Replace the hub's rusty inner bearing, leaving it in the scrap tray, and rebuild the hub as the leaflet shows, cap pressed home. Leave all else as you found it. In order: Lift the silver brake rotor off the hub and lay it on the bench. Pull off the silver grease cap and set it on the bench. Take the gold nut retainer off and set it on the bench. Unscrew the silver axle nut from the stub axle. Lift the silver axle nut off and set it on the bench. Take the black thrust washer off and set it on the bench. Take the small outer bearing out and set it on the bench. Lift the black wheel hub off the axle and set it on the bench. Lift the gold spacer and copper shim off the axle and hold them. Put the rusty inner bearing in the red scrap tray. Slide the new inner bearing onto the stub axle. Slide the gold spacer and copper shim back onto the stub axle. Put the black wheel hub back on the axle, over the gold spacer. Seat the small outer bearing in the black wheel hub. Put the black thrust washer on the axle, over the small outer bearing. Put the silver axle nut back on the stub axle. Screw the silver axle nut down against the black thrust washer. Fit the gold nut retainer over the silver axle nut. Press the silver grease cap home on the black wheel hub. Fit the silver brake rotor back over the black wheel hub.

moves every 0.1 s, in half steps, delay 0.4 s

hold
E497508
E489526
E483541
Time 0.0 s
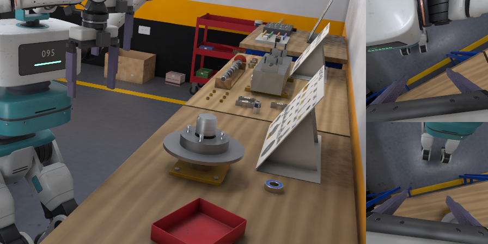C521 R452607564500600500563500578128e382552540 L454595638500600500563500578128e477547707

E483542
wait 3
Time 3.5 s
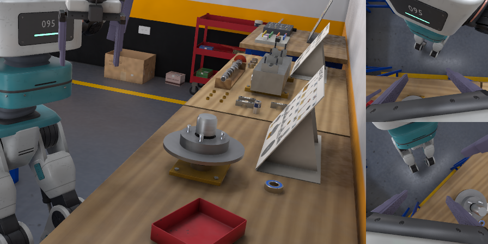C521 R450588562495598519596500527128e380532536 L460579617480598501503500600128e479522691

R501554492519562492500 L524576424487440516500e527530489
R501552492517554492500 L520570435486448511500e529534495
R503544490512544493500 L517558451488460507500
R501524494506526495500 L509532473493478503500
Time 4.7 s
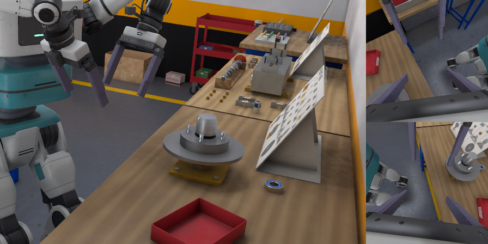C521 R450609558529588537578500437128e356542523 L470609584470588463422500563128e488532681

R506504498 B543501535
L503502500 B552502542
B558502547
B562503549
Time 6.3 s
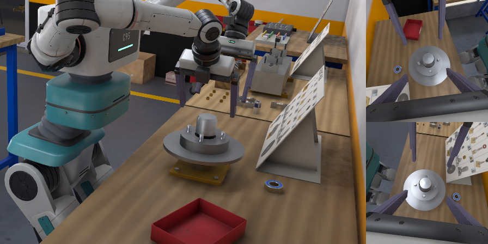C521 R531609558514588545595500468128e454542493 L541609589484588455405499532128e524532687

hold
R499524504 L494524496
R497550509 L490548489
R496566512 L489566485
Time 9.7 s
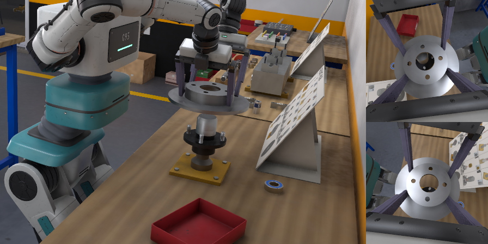C521 R529607581512591539595501468128e467534507 L536607601486591461405499532128e519533700

R509502626 L488512570
R509524615 L488536559e468584568
R509542602 L488554546e470586556
R509556583 L490570527e476576542
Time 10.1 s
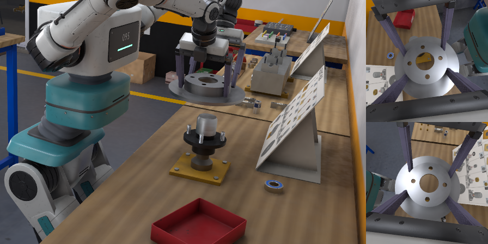C521 R529608603512592538595501468128e476529523 L536607623486591461405500532128e513547720

R510564566 L489578510e482562527
R509570552 L488584496e487550519
R508572544 L489586487
R511568539 L492582482
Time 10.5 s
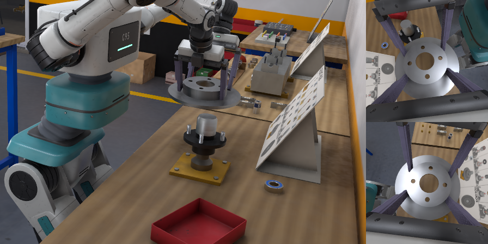C521 R529621620512592538595501468128e484532537 L536620640486591460405500532128e507563732

R511562534 L491576480
R511542532 L490556478
R511522532 L490534478
R513504532 L492514477
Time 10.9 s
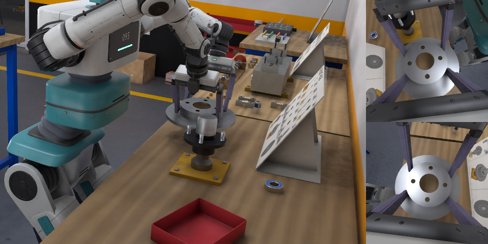C521 R529640624512592538595501468128e490537543 L535639643486591460405500533128e506570734

R513496532514500491510 L492504477489500504510
R511494526 L492496477489500504500e497512505
R507498521 L494500483e499518503
R503496508 L499498496
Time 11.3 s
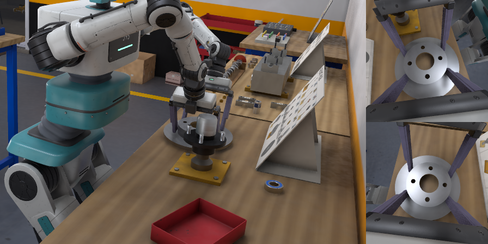C521 R529656625512591539595501468128e495545548 L535656644486591460405500532128e508574733

R499494496 L503496509
R497492492 L504494511
L501496508
hold
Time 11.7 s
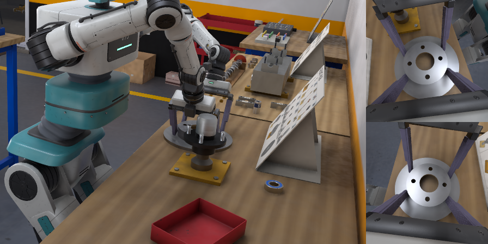C521 R529657625514590542595500468128e495545548 L535657644486590458405500533128e507576734

hold
R502464499
R499428498500502500500
R497408491497510503500
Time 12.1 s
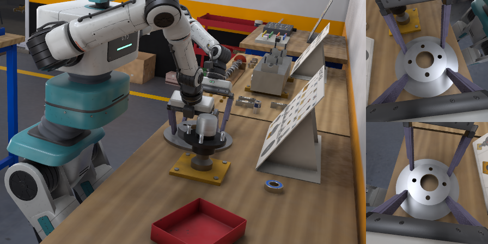C521 R528656624515588544595500468128e494544546 L536656646485588456405500532128e505576735

R494406481491518505500 L500492500
R490408465489522506500 L500464500
R483414449489524506500e435432484 L499432498502502499460
R476426434489526506500e430438475 L498412488505514496460
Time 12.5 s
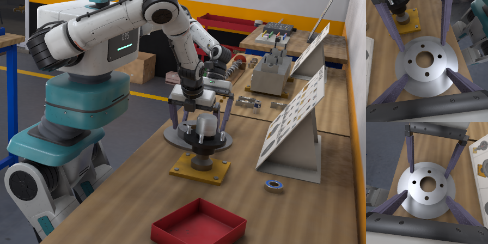C521 R529649624516588544594499467128e492540543 L536656646485588456405500532128e505577735

R470438424490526508500e431452464 L496410476511526494460
R469450413490524508500 L495418455515532495460
R466460406488524508500 L495428436515534493480
R463472403491526510500 L493440422514534491500
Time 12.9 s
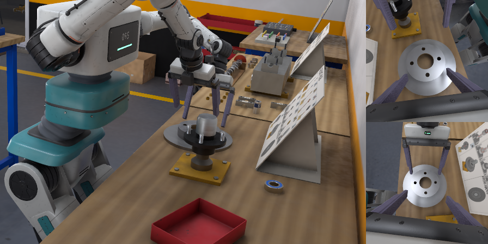C521 R526627614520592534587500450128e476522538 L536646645485589457406500534128e505574735

R462480401491526510500e447498436 L493448418514532491500e568434401
R462488399491524510500e459518421 L495456411511532490500e559436392
R461494397491524511500e464534413 L497462408511534490500
R459502398491526511500e466546412 L496468406509534489500
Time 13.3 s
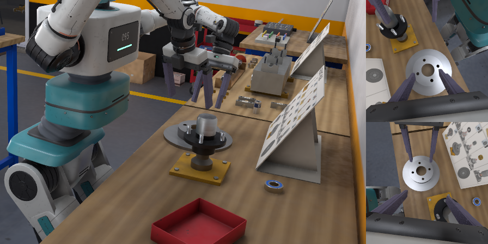C521 R518616595520595523576500435128e461515528 L535629634481594470417501556078e520563721

R462508399491526511500e466554417 L497472404508534487500
R462516399491526511500e464556424 L497478402508534487500
R460522400491524511500e462558431 L497482402508532487500
R461528401491524511500e461562435 L497484402506532485500
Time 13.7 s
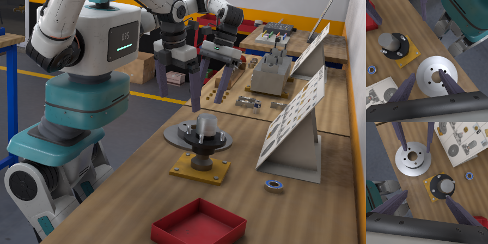C521 R510613574517598514562501422128e451521509 L534620615482597485434499575078e531551696

R462534405494526513500e461570441 L498490401505534484500
R462544407494526513500e464582444 L499502403505534484500
R464550413494526513500e465582453 L498516412504530486500
R469548428496522512500e471570465 L500538445501518491500
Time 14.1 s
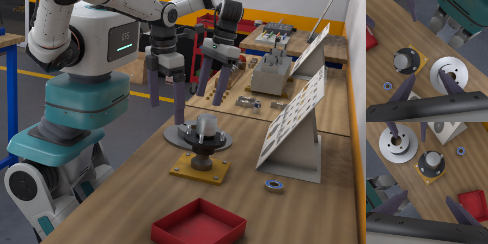C521 R502616555512599507548500412128e444531497 L533615596488599494452499588078e534546675

R478542446497516509500e480554477 L502552482
R489524472496510506500 L503546501
L501532504497500499465
R499500498 L501516502
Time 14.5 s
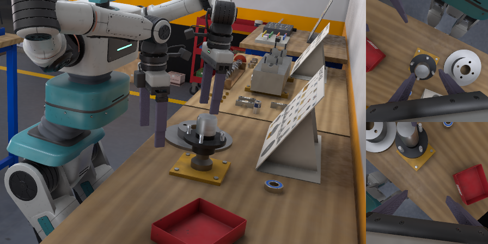C521 R493626533503600502528501404128e434552483 L532617574499600501477499597078e531546647

L500506500
hold
hold
hold
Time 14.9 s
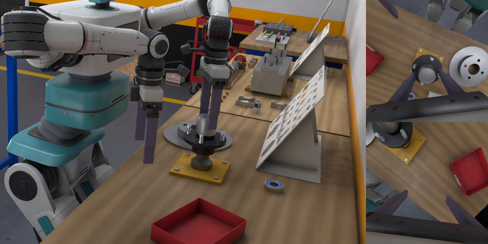C521 R491630528500600500523500403128e433555482 L533625573500600500478500597078e532549648

hold
hold
hold
L500482500
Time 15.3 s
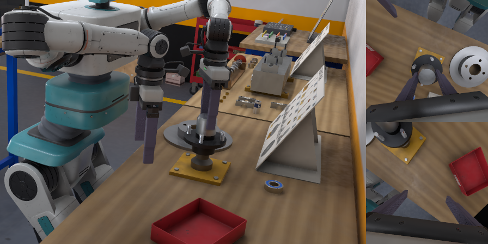C521 R491630528500600500523500403128e433555482 L533626573500600500477500597057e532549648

R503498503500500500460 L500460500
R518488521500504500460 L500430500
R537476542500510500460 L503418508
R553468558500514500500 L517440539500506500500
R563466568502516499500e579448545 L531472574500512500500
R567468574502518499460 L539496592501514502500
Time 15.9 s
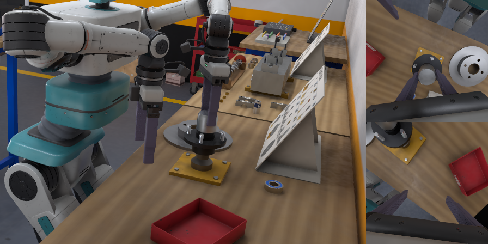C521 R492630529500600500522500403128e435553482 L533620573500600500477500597057e531546648

R568470576501518497460 L541506596501514502500e513506589
R567476574501518497500 L540514594503514501500e507510589
R567478574500518500500 L540516594502514499500e503516585
R570480576500518500500 L541522596502514499500e501522586
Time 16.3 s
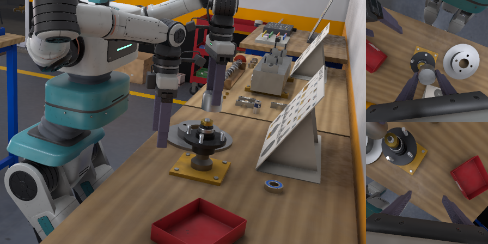C521 R504623541499600500511500401081e453542492 L537609584501600499483501599057e533544662

R570486576501518497500 L540524594502514499500e496524583
R567498573501516497500 L539526592502516499500e493528578
R560514564502514499500 L539528592502516499500e488530576
R538534538501510497500 L539534592501514502500e484530573
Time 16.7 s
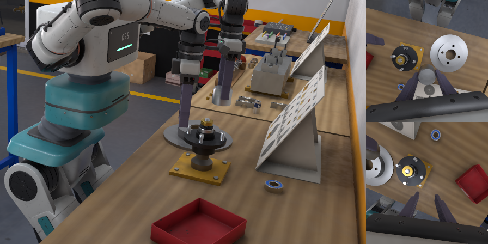C521 R517618556499600500499500400052e466537503 L545612602500600500493500600057e534546677

R513548513499504498468 L539536590501514502500
R499536498 L536540587502514499500
L535546585502514499500
R499502498 L536552581502514499500
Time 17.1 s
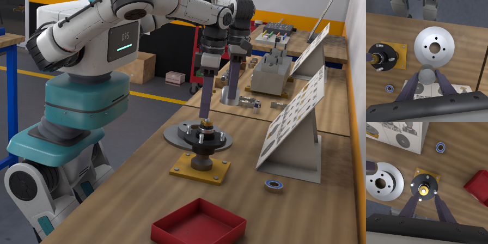C521 R532619573499600500486500401052e481538521 L555618625500600500506500600057e531554699

L534560577500514500500
L530570570499514498500
L527576561501514497500e484528529
L518582542502514499500e492524515
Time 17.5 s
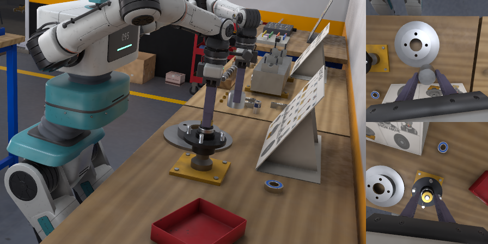C521 R533625573500600500485500401034e482539520 L563628644500600500517500599057e527562711

L513580525500512500500e498522507
L506560513e499520504
L501536504499502498521e502510499
L499518498e503506497
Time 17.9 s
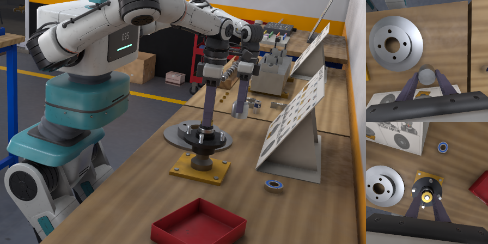C521 R533625573500600500485500401034e482539520 L569642657500600500526500597057e524567717

L499508498
hold
hold
hold
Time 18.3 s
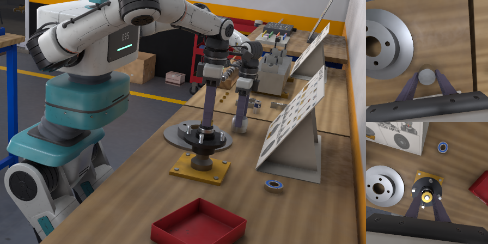C521 R533625573500600500485500401034e482539520 L570656661500600500532500595057e524571718

hold
hold
hold
R500472500 L500460500
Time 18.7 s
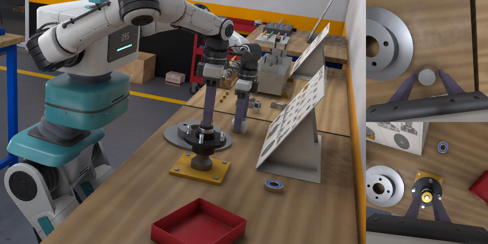C521 R533625573500600500485500401034e482539520 L570656661500600500532500595078e524572718

R493448498 L499420498500502500464
R460456482 L492402484500506500500
R426486462 L484406465503510501500
R410512452 L474418441503512501500
R406532452e438498436 L466432423500514500500e522460459
R407548455501500502500e442506441 L462448412500514500500
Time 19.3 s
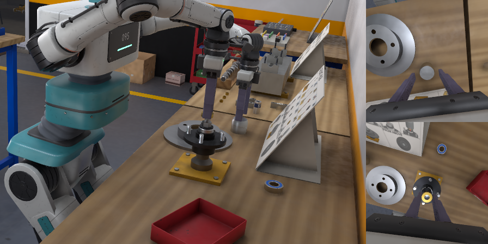C521 R529617572500600499485499401034e478536518 L570642660500600499533501594070e523568719

R412558458e448516446 L459458404500514500500
R421568459e457524453 L458466400501514502500
R428576463 L458472400499514503500
R439588470 L458478400498512501500
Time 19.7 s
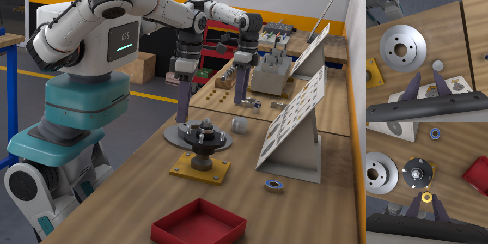C521 R512622563501600500485500401034e468535507 L564628647501600500542500591042e526562713

R450596477e501560466 L457482398498512501500
R465596484e516580467 L455486397500514500500
R482590491e520590470 L457488396500514500500
R492566496e514574480 L455490397498514501500
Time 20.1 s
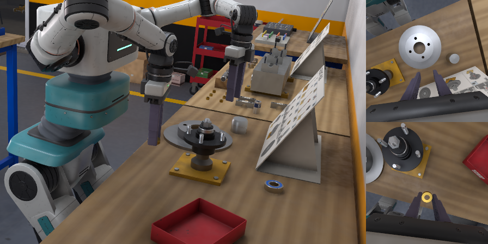C521 R494640554500600500485500401034e458542495 L554620622500600500552500586042e533554694

R497540499500500500518e508544491 L455494397498514501500
R500518500 L455496397498514501500
R502508499 L458500400498514501500e489494405
L464502413497512499500
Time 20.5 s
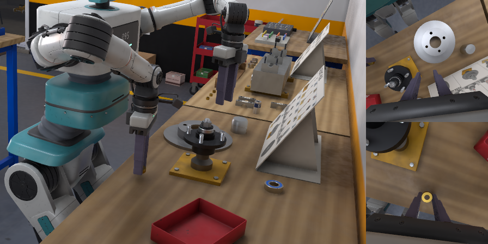C521 R488659551500600500485500401034e461559489 L544618599500600501560499580042e536550674

L471502432497508499500
L483502461
hold
L502500499
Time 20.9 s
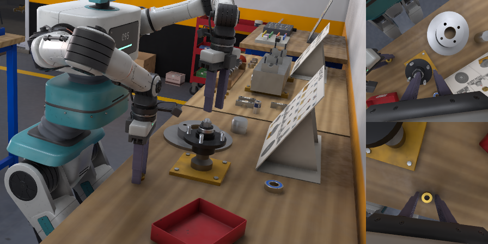C521 R489661551500600500485500401052e462561489 L535617578500600501568500573042e534549653

hold
L500500500500502500500
hold
L500502500500510500500
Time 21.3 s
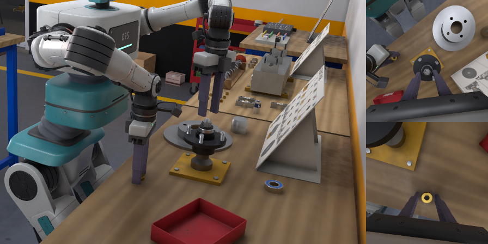C521 R488661551500600500485500401052e462561489 L533618573500600500569500572042e533550648

L500504500500526500500
L500506500500542500500
L500510500500552500500
L500514500500554500500
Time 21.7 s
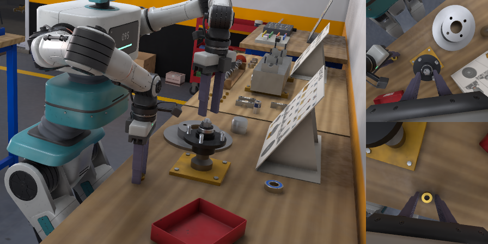C521 R488661551500600500485500401052e462561489 L533618573500600500572500570042e533550648

L500522500500550500500
L500526500500538500500
L500526500500522500500
L500522500500508500471
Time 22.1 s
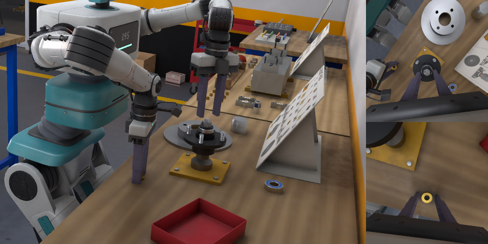C521 R488661551500600500485500401052e462561489 L533620573500600500592500540042e534553648

L502512499
L500504500
hold
hold
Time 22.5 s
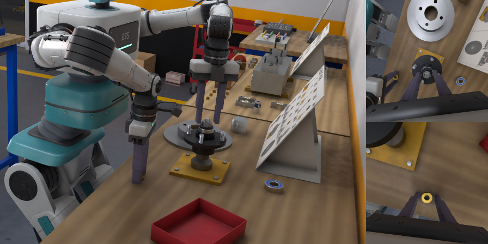C521 R488661551500600500485500401052e462561489 L533625573500600500598500522042e535556648

hold
hold
hold
L502500499
hold
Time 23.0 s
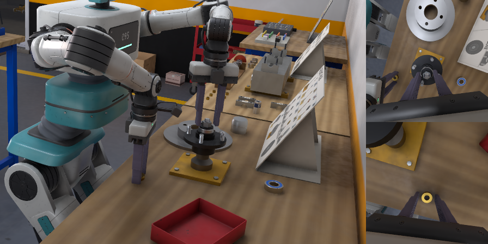C521 R488661551500600500485500401052e462561489 L533626573500600500598500522042e536557648

hold
R500478500 L502500499499452498500e495486497
R500452500 L502500499499404498500
R500428494 L502500499500384500500
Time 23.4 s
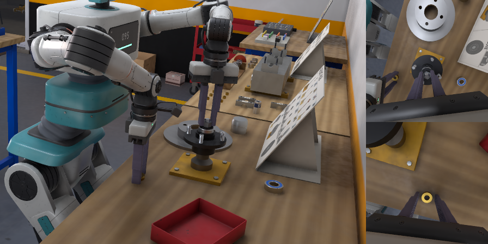C521 R488661551500600500485500401052e462561489 L532626573500600500598500522023e536557648

R501414485 L502500499500382500500e491476499
R504410469 L502500499499384498500
R506416454 L502500499500384500500
R507432434 L502500499500384500500
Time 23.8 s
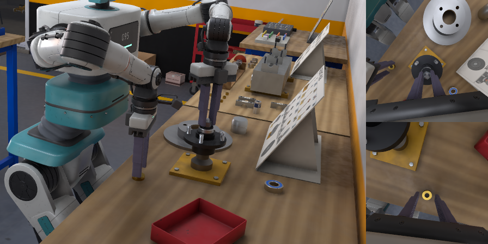C521 R488654551500600500485500401052e460559488 L532626573500600500578500563023e535555648

R509450421 L502500499502384499500e486472496
R510472423 L502500499502384499500
R506490437 L502500499500384500500
R504500463 L502500499500384500500
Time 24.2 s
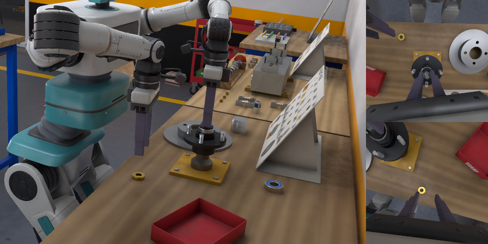C521 R489636543500600500485501401052e447554485 L532626573500600500501500600023e533551648

R502502487 L502500499502384499500e482472491
L502500499500386500500
L502500499500386500500
L502500499502384499500e475470489
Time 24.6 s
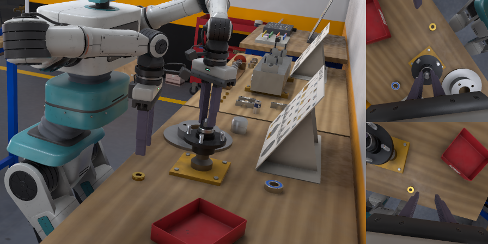C521 R491630528500600501485501401052e433559480 L532626573500600500418500557023e530544647

L502500499500384500500
L502500499500384500500
L502500499500384500500e471470484
L502500499500384500500
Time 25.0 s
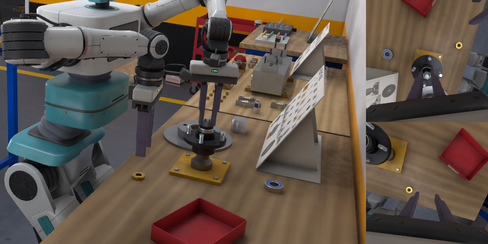C521 R491630528500600500485500401052e433558480 L532625573500600500404500474023e526538645

L502500499500384500500
L502500499500384500500
L502500499500384500500e479486488
Re499494503 L502500499500384500500e494496496
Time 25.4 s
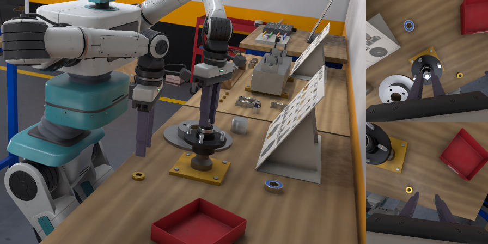C521 R491630528500600500485500401052e433558480 L532625573500600500449500414023e521533643

L502500499500392500514e504504501
L502500499500434500500
R500500500 L502500499500476500500
hold
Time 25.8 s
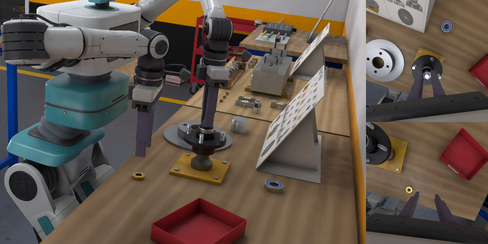C521 R491630528500600500485500401052e433558481 L532625573500600500543500410023e516529640

hold
hold
hold
hold
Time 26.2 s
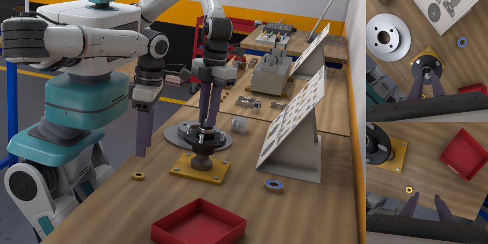C521 R491630528500600500485500401052e433558481 L533625573500600500568500427037e516529640

hold
hold
L498502501
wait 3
L500498500500548500500
L500500500500598500500
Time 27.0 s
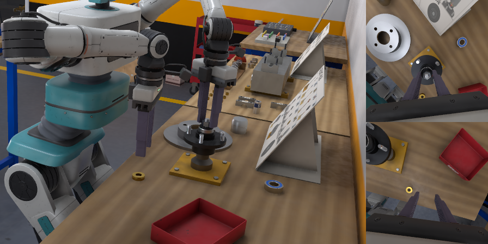C521 R491630528500600500485500401052e433558481 L532626573500600500568500427037e516529640

L500500500500614500500
L500500500500616500500
L500500500500616500500
L500500500500614500500
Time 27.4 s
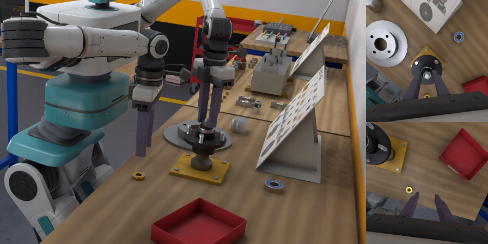C521 R491630528500600500485500401052e433558481 L532625573500600500538500407037e519531642

L500500500500614500500
L500500500500616500500
L500502500500616500500
L500502500500616500500e515522506
